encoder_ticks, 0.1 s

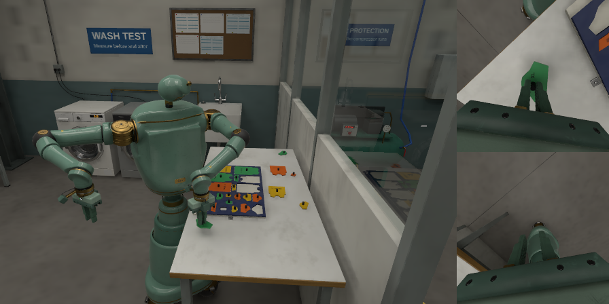R joints 73 99 -82 126 112 -92 -68, 300 -446 123, 0 0 -100, -83 -56 0, 26. L joints 96 3 -113 80 117 -79 103, 463 -21 59, 1 0 -100, -9 100 0, 11. Torso joints 366. Base. Camera 1409 -444 827, -80 47 -39, 50 86 1
2884,3171,1119,3486,3323,1000,1269,26,3137,2081,760,2955,3374,1146,3224,11,366,0,0,2048

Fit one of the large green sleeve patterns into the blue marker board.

2884,3171,1119,3486,3323,999,1270,26,3156,2188,774,3057,3367,1125,3111,0,366,0,0,2048
